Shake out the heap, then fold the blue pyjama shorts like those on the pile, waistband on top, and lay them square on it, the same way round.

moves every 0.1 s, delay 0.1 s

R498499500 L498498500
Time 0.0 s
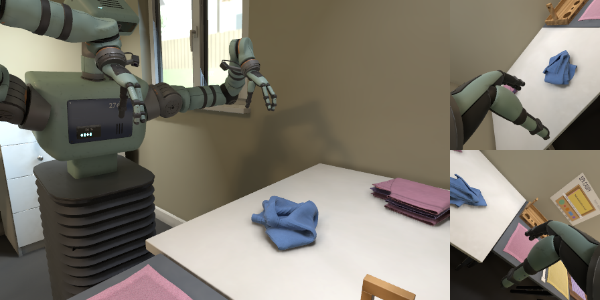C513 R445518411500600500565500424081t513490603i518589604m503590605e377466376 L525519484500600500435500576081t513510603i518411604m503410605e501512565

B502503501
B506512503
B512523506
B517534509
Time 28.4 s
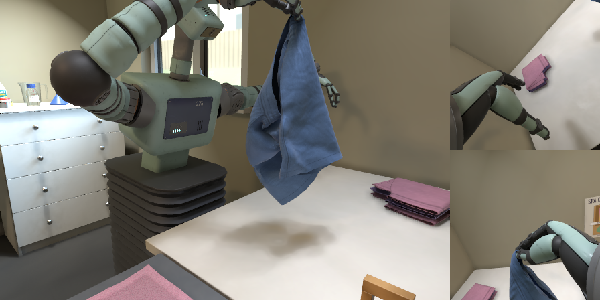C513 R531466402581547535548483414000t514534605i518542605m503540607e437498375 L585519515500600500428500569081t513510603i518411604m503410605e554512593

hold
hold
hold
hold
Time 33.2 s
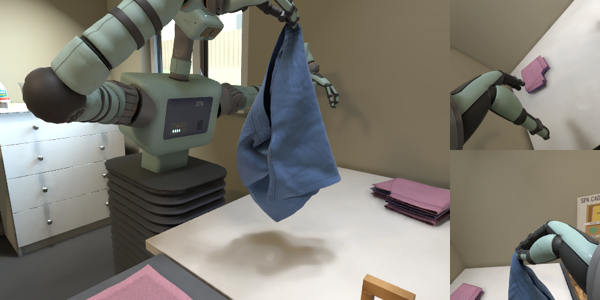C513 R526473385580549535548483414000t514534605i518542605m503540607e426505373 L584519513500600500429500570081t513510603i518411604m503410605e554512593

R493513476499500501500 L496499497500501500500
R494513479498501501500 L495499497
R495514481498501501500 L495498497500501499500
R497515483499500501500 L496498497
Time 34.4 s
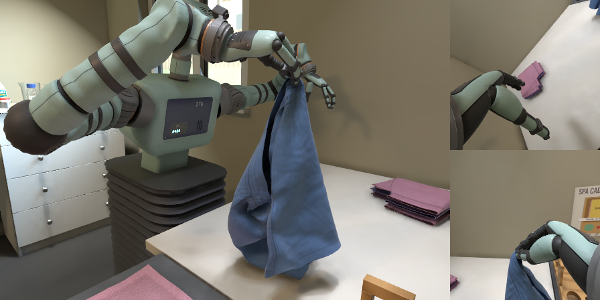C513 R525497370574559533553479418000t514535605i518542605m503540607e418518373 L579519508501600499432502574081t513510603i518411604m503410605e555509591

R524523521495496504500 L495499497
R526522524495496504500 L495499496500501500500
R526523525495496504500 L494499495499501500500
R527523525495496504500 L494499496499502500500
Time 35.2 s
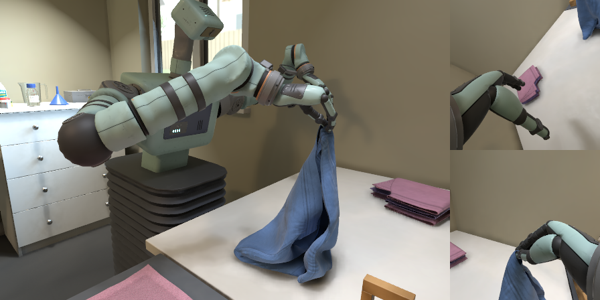C513 R547519388561573530566474429000t513535605i518541605m503541607e438524375 L576520504502600497435503576081t513510603i518411604m503410605e556507590

R515524518493490505500 L494498495500501500500
R513525520492489505500 L494498495500501500500
R511525521492489505500 L494499495499502500500
R510525522492489505500 L494499496
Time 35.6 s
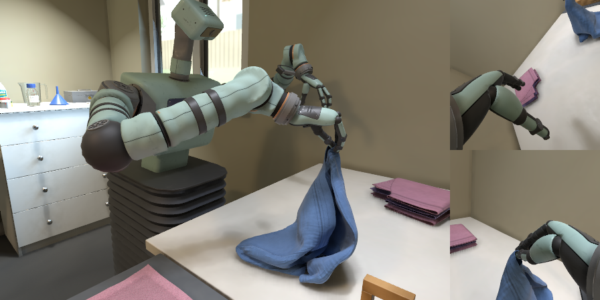C513 R555532397551581529577472443000t513535605i518542605m503541607e446527377 L574520501502600497437504578081t513510603i518411604m503410605e556506589

R508525522492489505500 L494499496500501499500
R506524522492489505500 L494499495500502499500
R503523521492490505500 L494499495
R501522519492490504500 L495499496499501500500
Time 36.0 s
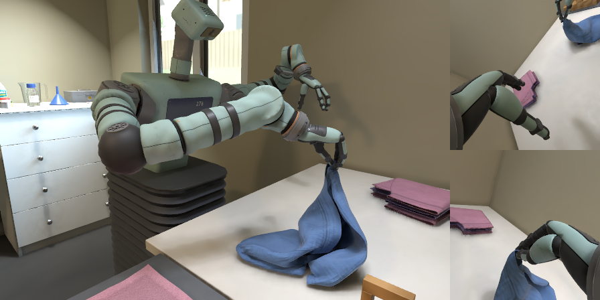C513 R559544407540588526588472461000t513535605i518542605m503541607e452529380 L572520499503600496439505579081t513510603i518411604m503410605e557504589

R498521517493489504500 L494498495499501500500
R496520516493489504500 L494498495499502499500
R493518515494488502500 L494499495
R491517515495487501500 L494499496500501500500
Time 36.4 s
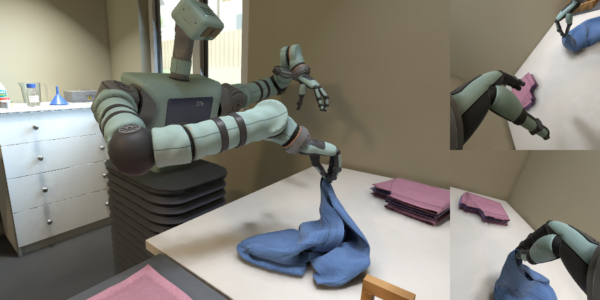C513 R558554414530593521594474479000t513535605i518542605m503541607e455530382 L570521497503600495441506580081t513510603i518411604m503410605e557503588

R489516515495487500500e497501499 L494498496500501500500
R488515516496488500500e497499498 L495499495
R487515517496488500500e497497498 L495499495499502500500
R487514518496488499500e498494498 L495499496
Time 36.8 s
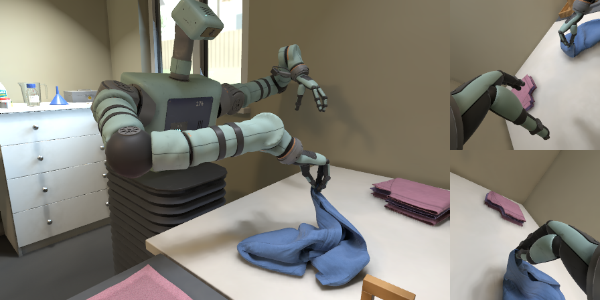C513 R554562421526595519597474499000t513535605i518541605m503541607e453530381 L568521494504600495442506581081t513510603i518411604m503410605e558501587

R486512518496488499500e499491498 L495498497500501499500
R486511517496488500500e501489498 L494498496500501499500
R485510517496489500500e502488498 L494499496
R485509517496489500500e502488499 L495499496499501500500
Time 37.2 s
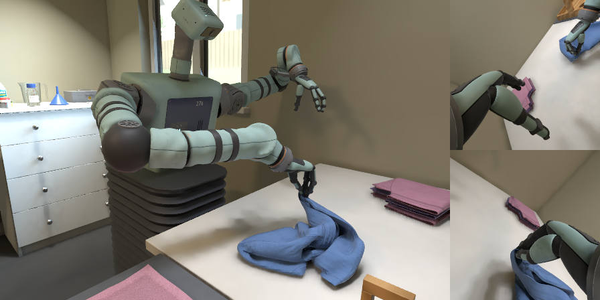C513 R549569429523596517595474519000t513535605i518541605m503540607e453527380 L567521492504600494444507583081t513510603i518411604m503410605e558499586

R484508517497489499500e501489499 L496499496
R483507516499490498500e499489498 L495499497500501500500
R482507515499490498500e499490498 L495499497500502500500
R481506514499490498500e498490498 L495498496
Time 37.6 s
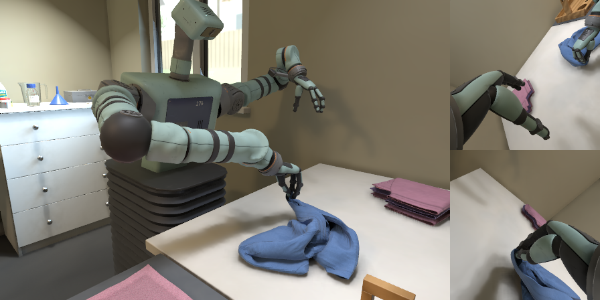C513 R542573436523596517590473535000t513535605i518541605m503540607e452522379 L565521491504600494445507583081t513510603i518411604m503410605e558497585

R480505513499490498500 L496498497
R479504513499490499500e497493498 L496499497500501499500
R479504513499491499500e498491498 L495499497
R480504512499492498500e497494498 L496498497
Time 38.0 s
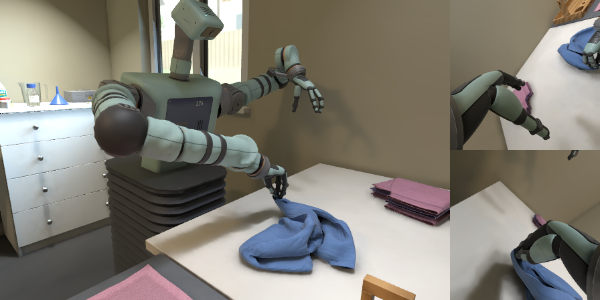C513 R534576442523596518583471548000t513535605i518541605m503540607e451519378 L564522489504600493447508584081t513510603i518411604m503410605e558496584

R480503512500492498500 L496498497499501500500
R480503511500492499500 L496499498
R481502511499493499500 L497499498
R483501510499494499500 L497498498
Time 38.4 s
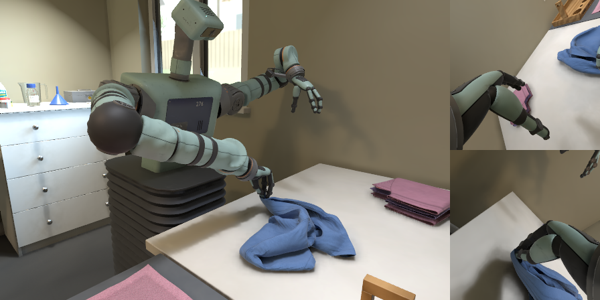C513 R526578447523595520575469558000t514535605i518542605m503540607e448518377 L563522488504600493448509585081t513510603i518411604m503410605e558495583

R489500506500496499500 L497498499500501500500
hold
hold
hold
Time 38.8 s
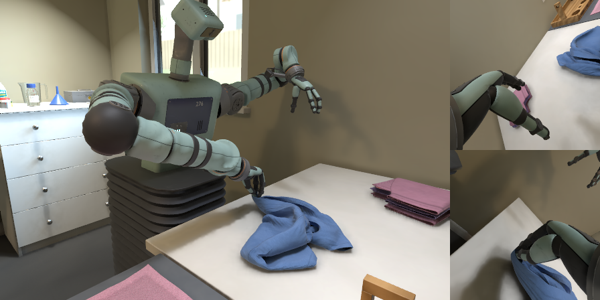C513 R521579450523595521571469563000t514535605i518542605m503540607e447519377 L562522487504600493448508585081t513510603i518411604m503410605e558494583

hold
hold
R499499501 L498497501
L497497501
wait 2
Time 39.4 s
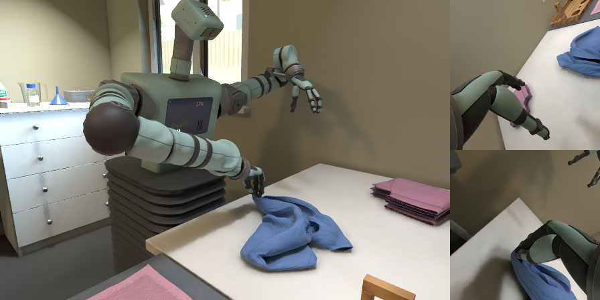C513 R521579450523595521571469563000t514535605i518542605m503540607e447519377 L562521487504600493448508585081t513510603i518411604m503410605e558494583

hold
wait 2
Le504503497
Le506507496
Le506507496
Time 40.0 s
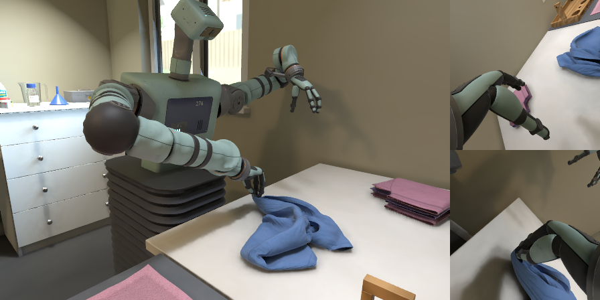C513 R521579450523595521571469563000t514535605i518542605m503540607e447518377 L562521487504600492448509585081t513510603i518411604m503410605e559495583

Le507509495
Le508511494
L499498501e510516493
Le511518490
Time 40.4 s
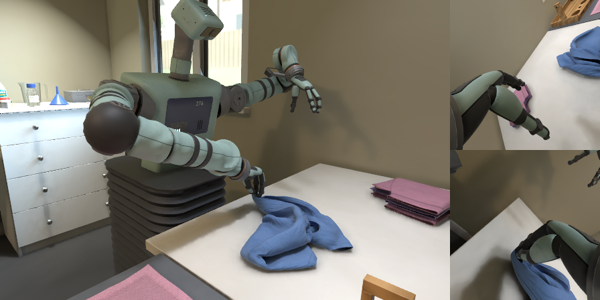C513 R521579450523595521571469563000t514535605i518542605m503540607e447519377 L562521487504600493448509585081t513510603i518411604m503410605e562500581

L499498500t500498501i500502501m500502500e513521488
Re500499500 L499500495499503499500t500493501i500507501m500508500e512520487
L500503490497506499500t500489501i500511501m500512500
L500505487496507499500t500487500i500512500m500512500
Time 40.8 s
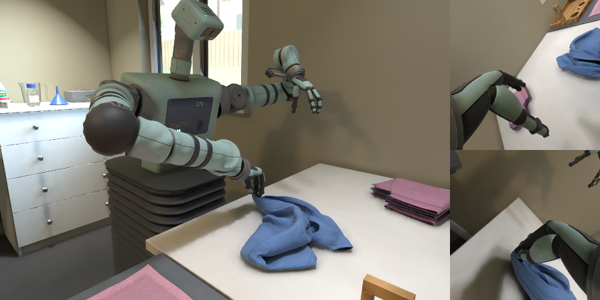C513 R521579450523595521572469563000t514535605i518542605m503540607e447519377 L562522485505600491451510587078t513506604i518416605m503415605e568509576

R499499501 L500505486496508499500t500488500i500511500m500512500
L501505484495510499500t500488500i500511500m500512500
L501506483495511499500t500488500i500512500m500512500
L501508482495511499500t500494500i500504500m500505500
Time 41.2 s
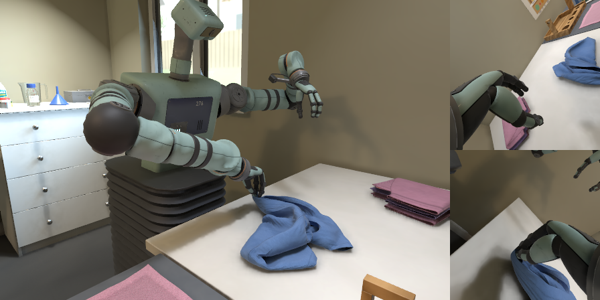C513 R521579450523595521572469563000t514535605i518542605m503540607e447519377 L563525478504599484464517592048t513491605i518430606m504430605e571518571

L501508481494511499500t500496500i500505500m500505500
L500508480493512499500t500501500i500501500m500501500e503538478
L500509480493512499500t500494499i500506499m500503499e500539477
L500510479493513499500t500499500i500502500m500502500e497537477
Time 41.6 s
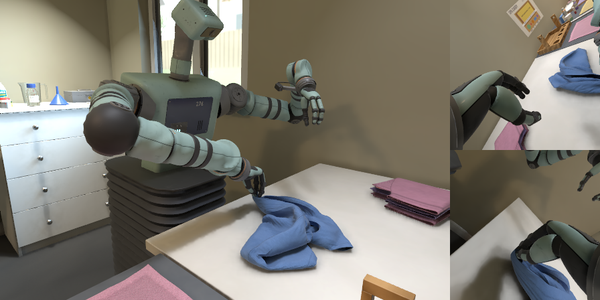C513 R521579450523595521572469563000t514535605i518542605m503540607e447519377 L564529469501597475481525595038t513487605i518436605m504436605e573532563

L499511479494514499500t500497500i500503500e495534477
L499512479493514499500t500490498i500507499m500504499e494533476
L499511478493514499500t500499500i500499500m499500500e492531476
L498512478493514498500t500502500m500499500
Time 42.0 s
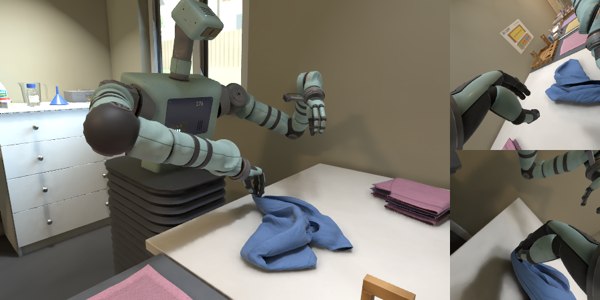C513 R521579450523595521572469563000t514535605i518542605m503540607e447519377 L564535459496594465502535594027t513480604i518442605m504439605e571547553

L497512478492514498500
L497513479493514500500
L498513480494515500500
L498513480494515501500
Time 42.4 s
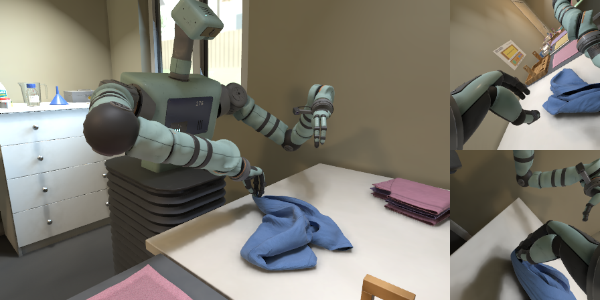C513 R521579450523595521571469563000t514535605i518542605m503540607e447519377 L563541449487589457523545587034t513484604i518437605m504437605e567558543

L497514480494514503500
L496514481494513504500
L496513481494513504500
L495513482494513503500
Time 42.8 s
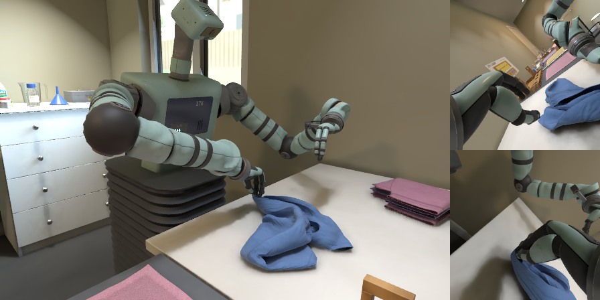C513 R521579450523595521571469563000t514535605i518542605m503540607e447519377 L562548440473584453538554575034t513484604i518437605m504437605e563563534

L495513483495513503500e492506474
L495513484495512503500
L495512484495512503500e492503473
L495511485496511503500e493500474
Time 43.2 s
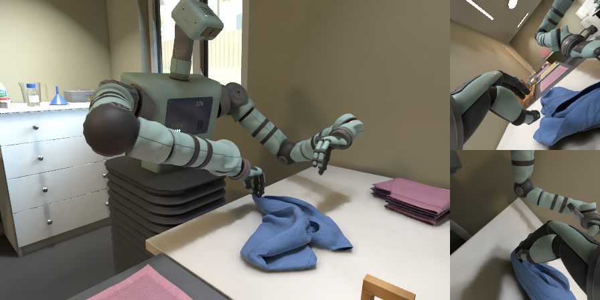C513 R521579450523595521571469563000t514535605i518542605m503540607e447519377 L560554432459578453549562562034t513484604i518437605m504437605e559566523

L495511487496510502500
L495510488496509502500
L496510489496509502500
L496509490497508502500
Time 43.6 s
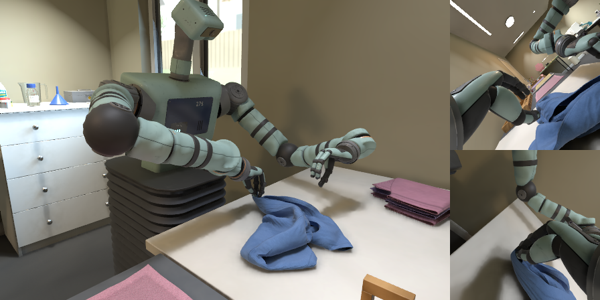C513 R521579450523595521571469563000t514535605i518542605m503540607e447519377 L558560426449573456555568549034t513484604i518437605m504437605e557565513

L496507491498507502500
L497504495
L498500499499501500500
hold
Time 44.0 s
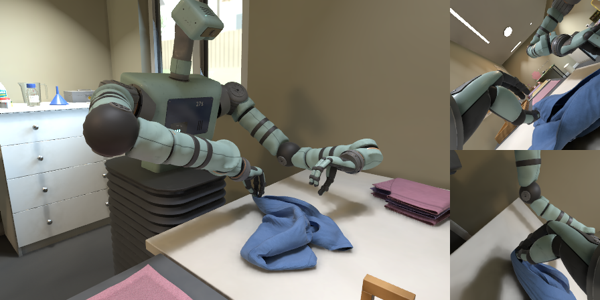C513 R521579450523595521571469563000t514535605i518542605m503540607e447519377 L556563422443571458557571542034t513484604i518437605m504437605e556563507

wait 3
L500498501
hold
hold
L495501502
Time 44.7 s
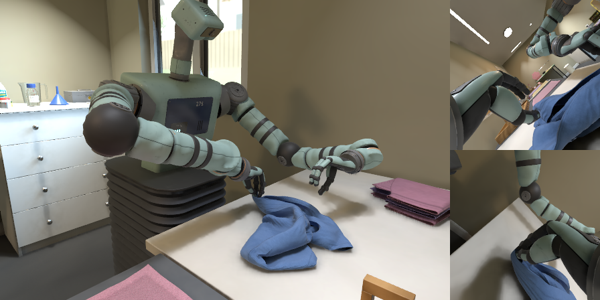C513 R521579450523595521571469563000t514535605i518542605m503540607e447519377 L556563422443571458557571542034t513484604i518437605m504437605e556563507

L490502503
L487503503
L487504503
L486505503
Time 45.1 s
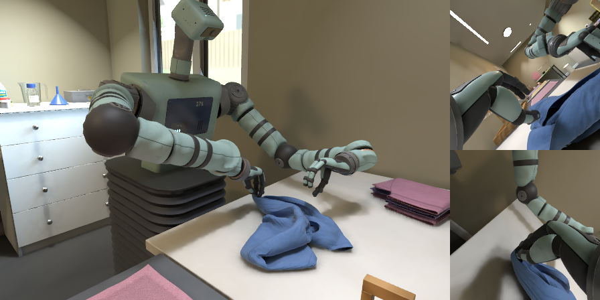C513 R521579450523595521571469563000t514535605i518542605m503540607e447519377 L552564423443571458557571542034t513484604i518437605m504437605e555566508

L486505501
L487506500
L487506499
L488507497
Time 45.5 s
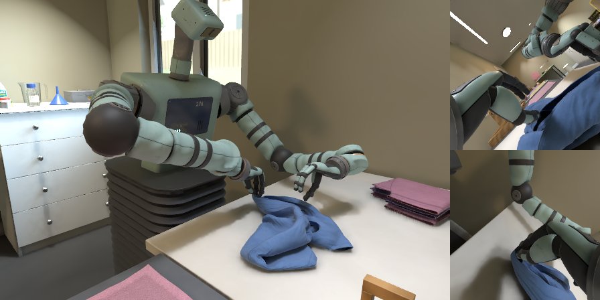C513 R521579450523595521571469563000t514535605i518542605m503540607e447519377 L547568423443571458557571542034t513484604i518437605m504437605e551569510

L489508496
L489507496
L490505495
L491503495
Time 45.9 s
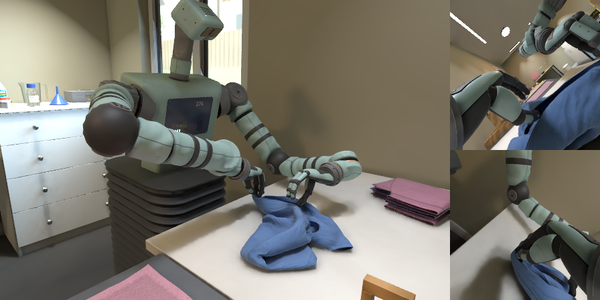C513 R521579450523595521571469563000t514535605i518542605m503540607e447519377 L542571421443571458557571542034t513484604i518437605m504437605e548572509

L492501495
L493499495
L493499495
L494499496
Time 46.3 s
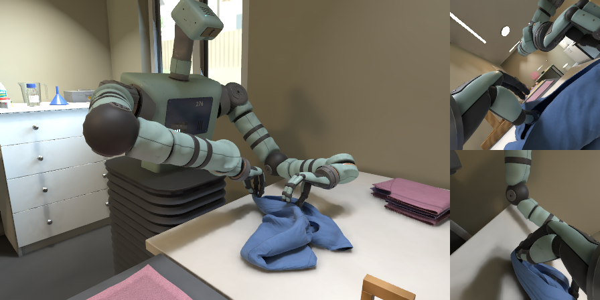C513 R521579450523595521571469563000t514535605i518542605m503540607e447519377 L539573419443571458557571542034t513484604i518437605m504437605e546573507

L495499497
L496498498
L498498500
hold
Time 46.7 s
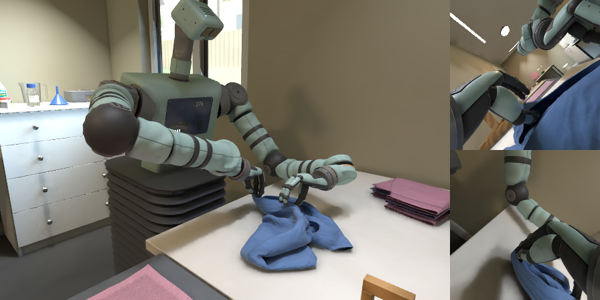C513 R521579450523595521571469563000t514535605i518542605m503540607e447519377 L537573417443571458557571542034t513484604i518437605m504437605e545573506

hold
hold
L500498498
L500498495
L500498494
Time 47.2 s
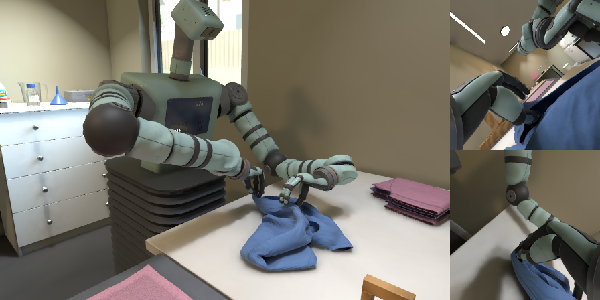C513 R521579450523595521571469563000t514535605i518542605m503540607e447519377 L537573416443571458557571542034t513484604i518437605m504437605e545572506

L501498493
L502497493
L502497493
L502498493
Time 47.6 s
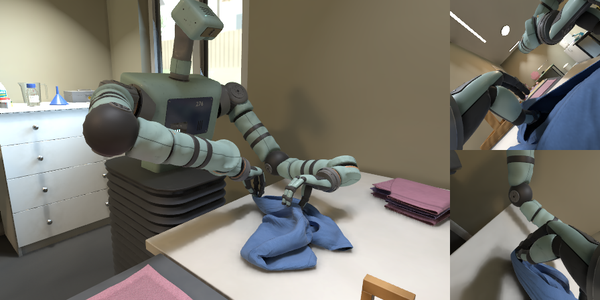C513 R521579450523595521571469563000t514535605i518542605m503540607e447519377 L538572413443571458557571542034t513484604i518437605m504437605e545570502

L502497493
L502498494e506491494
L502498496e507491496
L502497499e504495497
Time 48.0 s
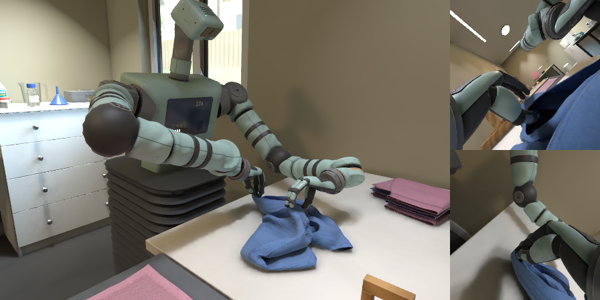C513 R521579450523595521571469563000t514535605i518542605m503540607e447519377 L539572409443571458557571542034t513484604i518437605m504437605e547567500

hold
hold
hold
L500499501t500496500i500505500m500504500
L500498501501500500500
